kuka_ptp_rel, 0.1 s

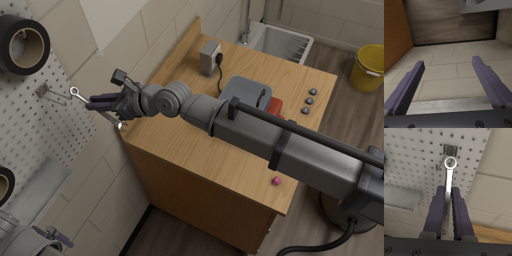R joints 2 114 101 25 -26 152, 882 -161 498, 91 15 -39, 16 -99 0, 12. L joints 0 167 175 0 -90 0, 793 170 353, 0 0 -100, 0 100 0, 80. Torso joints 963. Camera 423 131 1102, 29 -46 -84, -88 -46 -5

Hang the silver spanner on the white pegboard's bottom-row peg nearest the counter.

R: PTP_REL {A1 -0.23, A2 1.8, A3 1.8, A4 -1.24, A5 -0.50, A6 1.09}
R: GRIP(0.0)
